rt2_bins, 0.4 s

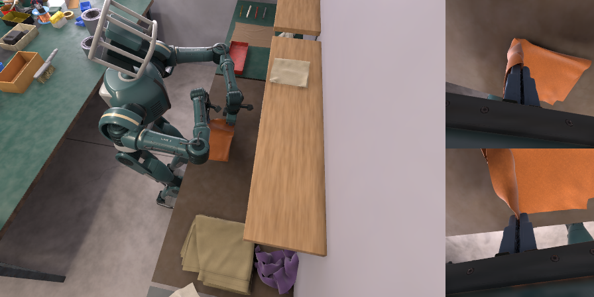R 321 65 908, 14 10 -99, 3 -100 -10, 4. L 443 70 909, -6 9 -99, 3 -99 -10, 2. Base. Camera 536 -715 1929, -9 52 -85, 99 17 0

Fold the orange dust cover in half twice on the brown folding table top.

0 128 134 128 128 128 128 246 128 134 128 128 128 128 247 128 120 128
